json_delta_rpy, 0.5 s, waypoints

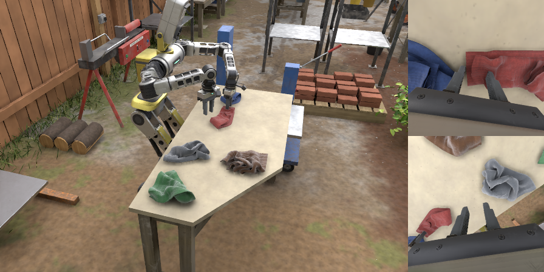R 420 -354 980, 0 0 -100, -48 -88 0, 30. L 426 85 783, -1 -10 -99, -8 -99 10, 45. Base. Camera 831 -1738 1803, -25 79 -56, 95 30 1

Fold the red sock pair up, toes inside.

{"left": {"position": {"x": 0.1, "y": -0.4, "z": -10.8}, "rotation": {"roll": 0.0, "pitch": -0.1, "yaw": 0.0}}}
